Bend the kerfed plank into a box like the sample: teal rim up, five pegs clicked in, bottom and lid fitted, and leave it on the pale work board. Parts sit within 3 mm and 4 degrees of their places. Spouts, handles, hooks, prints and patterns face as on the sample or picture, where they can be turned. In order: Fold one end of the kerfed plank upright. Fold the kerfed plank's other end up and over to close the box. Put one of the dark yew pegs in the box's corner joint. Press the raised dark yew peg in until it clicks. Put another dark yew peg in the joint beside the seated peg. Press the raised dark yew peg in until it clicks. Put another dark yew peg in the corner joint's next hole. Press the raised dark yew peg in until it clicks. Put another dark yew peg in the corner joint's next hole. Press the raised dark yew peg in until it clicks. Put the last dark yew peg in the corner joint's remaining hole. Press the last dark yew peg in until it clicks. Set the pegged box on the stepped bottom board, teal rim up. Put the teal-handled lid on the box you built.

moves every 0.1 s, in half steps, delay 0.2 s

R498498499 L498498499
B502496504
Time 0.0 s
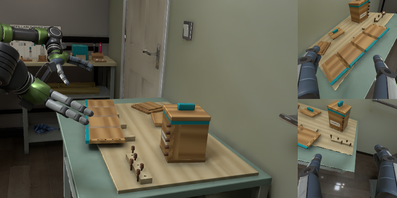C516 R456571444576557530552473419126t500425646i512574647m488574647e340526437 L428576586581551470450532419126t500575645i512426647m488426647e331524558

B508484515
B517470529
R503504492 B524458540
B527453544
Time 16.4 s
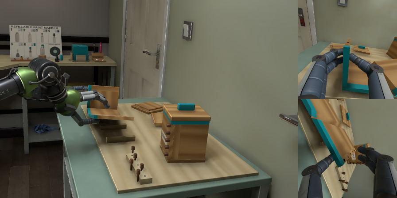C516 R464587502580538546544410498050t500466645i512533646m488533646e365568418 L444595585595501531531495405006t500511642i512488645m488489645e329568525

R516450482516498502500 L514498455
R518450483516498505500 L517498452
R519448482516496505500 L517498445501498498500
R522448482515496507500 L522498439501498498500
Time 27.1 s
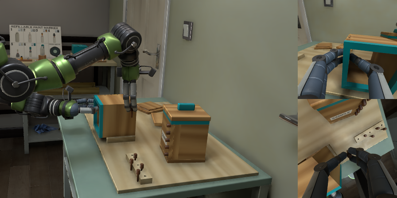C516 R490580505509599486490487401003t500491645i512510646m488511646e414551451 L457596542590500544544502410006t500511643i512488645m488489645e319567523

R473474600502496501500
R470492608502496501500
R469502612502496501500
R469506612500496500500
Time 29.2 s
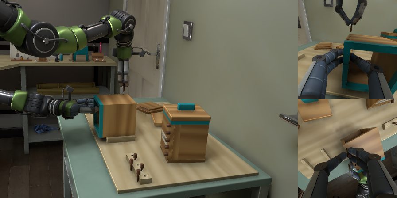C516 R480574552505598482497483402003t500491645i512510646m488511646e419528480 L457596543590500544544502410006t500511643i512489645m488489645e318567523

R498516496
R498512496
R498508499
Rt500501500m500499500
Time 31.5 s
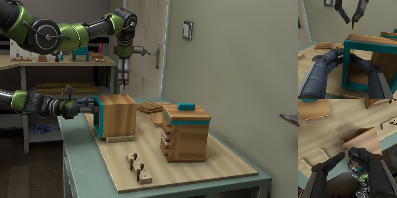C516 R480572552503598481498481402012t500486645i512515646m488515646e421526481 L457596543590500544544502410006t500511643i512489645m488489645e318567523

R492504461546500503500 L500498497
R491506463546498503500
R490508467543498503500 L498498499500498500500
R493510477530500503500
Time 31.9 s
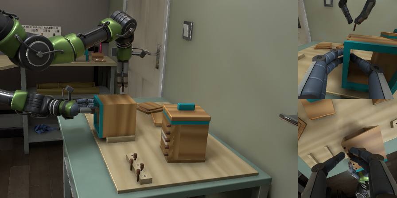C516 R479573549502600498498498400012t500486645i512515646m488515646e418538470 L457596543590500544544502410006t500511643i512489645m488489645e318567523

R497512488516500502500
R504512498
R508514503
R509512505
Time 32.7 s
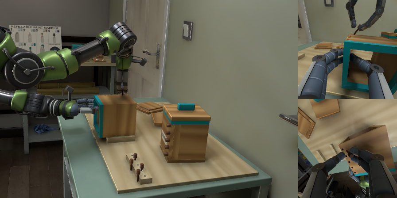C516 R479577545500598522498522402012t500486645i512515646m488515646e415546461 L457596543590500544544501410006t500511643i512489645m488489645e318567523

R498516499t500498500m500499500
R497512498m500500501
Ri500500501
hold
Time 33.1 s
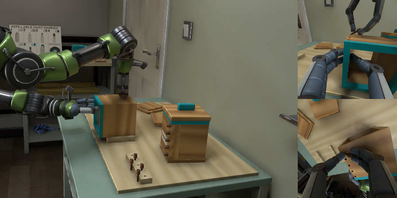C516 R480580546500598522498522402012t500486645i512515646m488515646e415546461 L457596543590500544544501410006t500511643i512489645m488489645e318567523

hold
Rm500502500
Ri500501500
R498506499
R498508499m500502501
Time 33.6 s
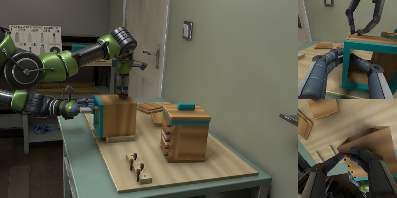C516 R480581545500598522498522402013t500484645i512514646m488514646e415546461 L457596543590500544544501410006t500511643i512489645m488489645e319567523

Rm500503501
Ri500502501
Rt500499501
hold
Ri500502502m500504502
hold
R498502499497500500500i500503502
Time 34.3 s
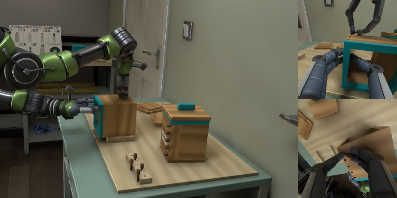C516 R480581545500598522498522402013t500484646i512514646m488514646e415546461 L457596543590500544544501410006t500511643i512489645m488489645e319567523

R498496499494500501500m500504502
R497496500489500501500
R499494502483500499500m500504502
R498494503477500500500
R498492506473500499500i500501500
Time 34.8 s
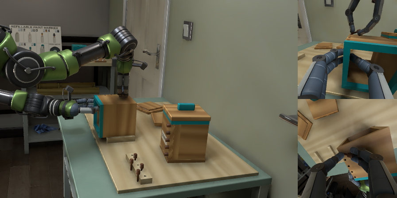C516 R480581545500598519498519402015t500483646i512515647m488516647e415545462 L457596543590500544544501410006t500511643i512489645m488489645e319567523

R497492508472500501500i500499499m500500499
R498494509470500500500m500498499
R498494509470500500500
R498496509470500500500
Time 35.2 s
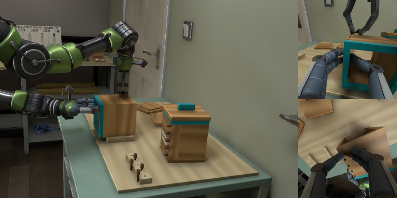C516 R480580546500600504498504400017t500483646i512517647m488518648e418540468 L457596543590500544544501410006t500511643i512489645m488489645e318567523

R498496506472500501500
R497498508472500501500
R499498507473500499500
R499498507476500499500m500499499
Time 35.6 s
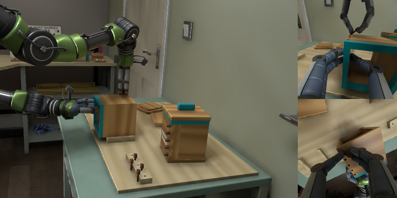C516 R480580548500599487498487401016t500483646i512516647m488516647e420532475 L457596543590500544544501410006t500511643i512489645m488489645e318567523

R499498504480500500500t500500499
R499498502486500499500
L500498497
R497498498496500499500
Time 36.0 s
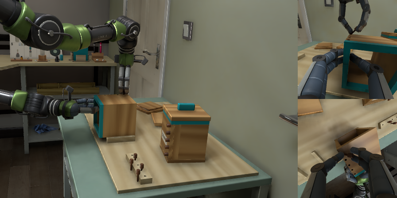C516 R480580549499596472498472404015t500483646i512516647m488516646e423521482 L457596543590500544544501410006t500511643i512489645m488489645e318567523

hold
hold
hold
hold
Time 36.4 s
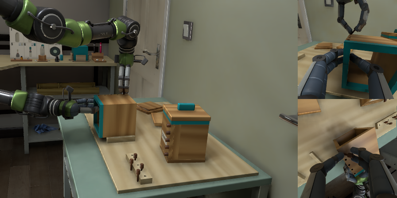C516 R480580549499595468498468405015t500483645i512516647m488515646e423518484 L457596543590500544544501410006t500511643i512489645m488489645e318567523

R498498499503500500500
R499498502506500499500
R498498503507500501500
R498498503510500500500
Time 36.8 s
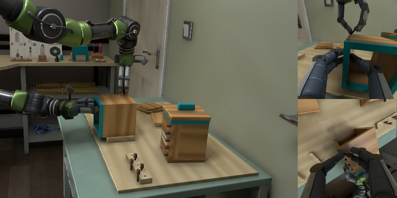C516 R480580549499595468498468405015t500483645i512516647m488515646e423518484 L457596543590500544544501410006t500511643i512489645m488489645e318567523

R498498503514500501500
R499498504517500501500
R499498504518500499500
R499496504518500499500
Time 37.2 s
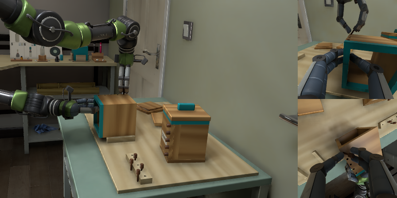C516 R480580550499596472498472404015t500483645i512516647m488515646e423521483 L457596543590500544544501410006t500511643i512489645m488489645e318567523

R498496503516500499500
R498494503513500500500
R498496506
Rt500496500i500504500m500504500
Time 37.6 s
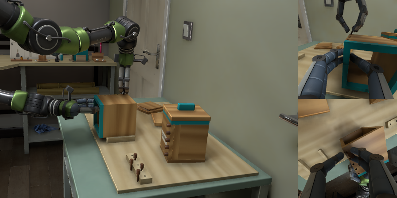C516 R480579551500599483498483401015t500483645i512516647m488515646e421526479 L457596543590500544544501410006t500511643i512489645m488489645e318567523

R499496502
R498498496
R499498489
R498498486
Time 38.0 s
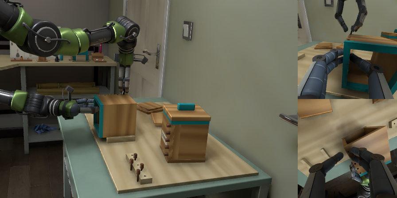C516 R480579553500599487498487401020t500481645i512518647m488518646e421527479 L457596543590500544544501410006t500511643i512489645m488489645e318567523

hold
R496498492
hold
hold
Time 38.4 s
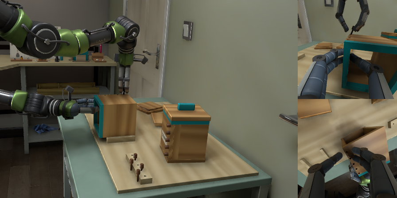C516 R480579551500599487498487401023t500479645i512519647m488519646e421528478 L457596543590500544544501410006t500511643i512489645m488489645e318567523

hold
R499490494510500500500
R499482489520500500500
R500476480530500500500
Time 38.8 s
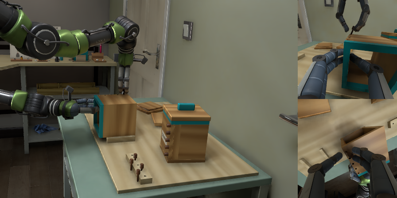C516 R480579551500599487498487401023t500479645i512519647m488519646e421529478 L457596543590500544544501410006t500511643i512489645m488489645e318567523

R500474474534500499500
R500478467536500500500
R498484463536500500500
R501492460530500500500
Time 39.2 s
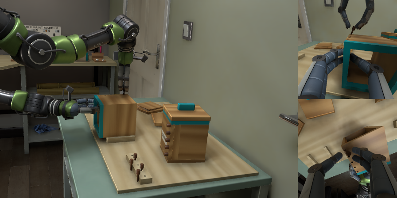C516 R480576549500600501498501400023t500479645i512519647m488519646e419536471 L457596543590500544544501410006t500511643i512489645m488489645e318567523

R498500463523500500500
R500506474513500500500
R498510486
R497510500
